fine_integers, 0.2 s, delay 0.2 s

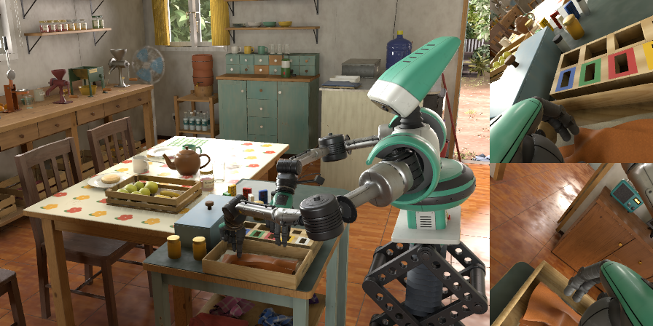R 376 235 913, 1 0 -100, -5 100 0, 41, tips 15 19 124, 24 75 125, 6 75 125, -10 40 66, -22 39 59. L 536 227 840, -1 -1 -100, -52 85 0, 34, tips 15 -23 124, 24 -72 125, 6 -71 125, -10 -40 66, -22 -39 60. Base. Camera -79 1595 1594, 38 -88 -29, -92 -39 -2
37556,23489,91322,-771,31325,-53,4117,1520,1864,12412,2389,7479,12528,646,7485,12534,-1013,3983,6579,-2157,3929,5945,53637,22652,84024,8536,-30132,87,3384,1505,-2255,12401,2376,-7155,12506,633,-7125,12545,-1003,-4013,6568,-2151,-3893,5964,0,0,0

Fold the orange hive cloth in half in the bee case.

37567,23487,91315,-771,31326,-50,4098,1508,1842,12412,2386,7419,12526,642,7475,12530,-1022,3999,6577,-2130,3944,5968,53207,22341,82855,8526,-30133,80,3397,1518,-2229,12405,2372,-7150,12546,636,-7177,12477,-1009,-4005,6569,-2124,-3897,5969,5,-6,3
